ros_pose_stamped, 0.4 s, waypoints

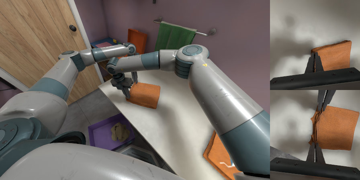R 478 191 36, 2 -23 -97, -3 -97 22, 4. L 637 183 37, -15 -22 -96, -3 -97 23, 4. Base. Head 18 50. Camera 129 26 569, 61 20 -77, 31 -95 0
right_pose: {position: {x: 0.4776, y: 0.1915, z: 0.0356}, orientation: {x: 0.993, y: -0.016, z: 0.014, w: 0.113}}
right_gripper: {position: 0.0043}
left_pose: {position: {x: 0.6365, y: 0.1828, z: 0.0367}, orientation: {x: 0.991, y: -0.024, z: -0.073, w: 0.112}}
left_gripper: {position: 0.0041}
base: {forward: 0.0000, left: 0.0000, turn_left: 0.000}
head: {pan: 0.313, tilt: 0.874}

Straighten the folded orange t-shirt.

right_pose: {position: {x: 0.4785, y: 0.1946, z: 0.0339}, orientation: {x: 0.994, y: -0.015, z: 0.016, w: 0.109}}
right_gripper: {position: 0.0066}
left_pose: {position: {x: 0.6366, y: 0.1840, z: 0.0356}, orientation: {x: 0.990, y: -0.023, z: -0.073, w: 0.115}}
left_gripper: {position: 0.0000}
base: {forward: 0.0001, left: -0.0001, turn_left: -0.001}
head: {pan: 0.325, tilt: 0.873}
